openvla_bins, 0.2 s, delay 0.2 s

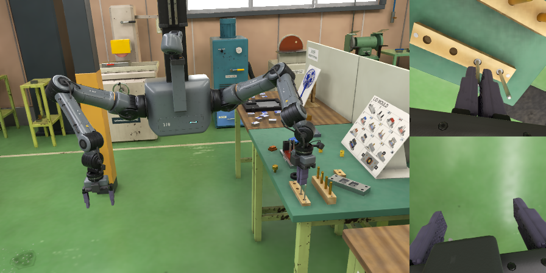R -455 290 1502, 4 93 36, -99 9 -12, 94. L 389 177 1377, 5 93 36, 31 33 -89, 9. Base. Camera 1574, -4 -93 -36

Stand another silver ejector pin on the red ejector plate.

128 128 128 128 128 128 255 128 124 127 128 128 128 0 128 128 128
